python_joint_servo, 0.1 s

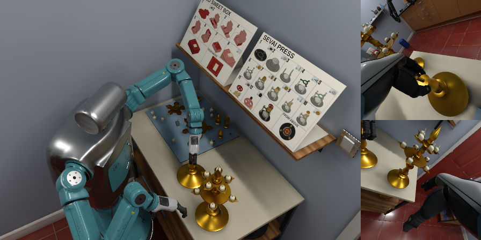R joints 67 45 -30 129 66 -103 35, 461 -194 248, 0 0 -100, 90 43 0, 96, tips 15 -12 123, 21 106 124, 4 106 125. L joints 127 57 -125 119 109 -37 -20, 449 171 153, 0 1 -100, -35 94 1, 29, tips 16 -25 124, 24 -70 125, 6 -69 125. Torso joints 243. Base. Camera 697 -719 1347, -23 67 -71, 95 32 -1
right.servo_j([1.173, 0.784, -0.519, 2.258, 1.149, -1.796, 0.604])
right.gripper.move(0.096)
right.move_thumb(0.015, -0.012, 0.123)
right.move_index(0.021, 0.106, 0.124)
right.move_middle(0.004, 0.106, 0.125)
left.servo_j([2.218, 0.991, -2.181, 2.081, 1.900, -0.650, -0.348])
left.gripper.move(0.029)
left.move_thumb(0.016, -0.025, 0.124)
left.move_index(0.024, -0.070, 0.125)
left.move_middle(0.006, -0.069, 0.125)
torso.move(0.243)
base.move(0.000, 0.000, 0.000)

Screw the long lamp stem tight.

right.servo_j([1.164, 0.787, -0.520, 2.259, 1.145, -1.790, 0.601])
left.servo_j([1.981, 0.956, -1.913, 1.895, 2.149, -0.932, -0.907])
left.gripper.move(0.014)
left.move_thumb(0.016, -0.039, 0.121)
left.move_index(0.023, -0.062, 0.123)
left.move_middle(0.006, -0.063, 0.124)
torso.move(0.245)
